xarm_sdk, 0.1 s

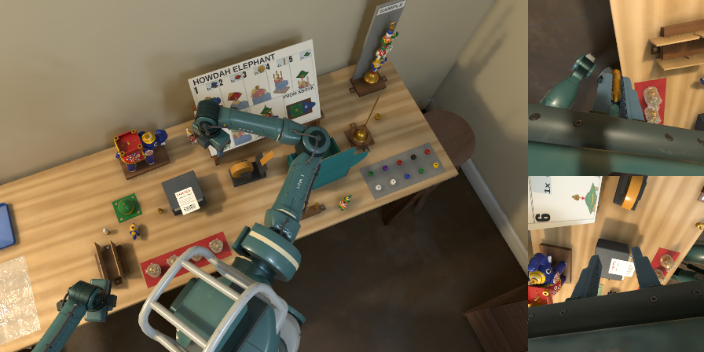R 373 -427 1029, -1 1 -100, -99 13 1, 42. L 384 122 919, 0 0 -100, 51 -86 0, 12. Base. Camera -62 23 2325, 18 -33 -93, -85 -53 2
right.set_servo_cartesian([373.3, -427.5, 1029.5, 179.6, 0.7, -97.5])
right.set_gripper_position(328)
left.set_servo_cartesian([384.1, 122.1, 918.6, 179.8, 0.0, 30.7])
left.set_gripper_position(95)
base.move(0.0, 0.0, 0.0)

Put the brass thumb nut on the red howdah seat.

right.set_servo_cartesian([373.1, -427.1, 1029.7, 179.6, 0.7, -97.4])
left.set_servo_cartesian([384.0, 122.3, 918.9, 179.8, 0.0, 30.7])
left.set_gripper_position(47)
base.move(-16.0, -21.1, -3.1)
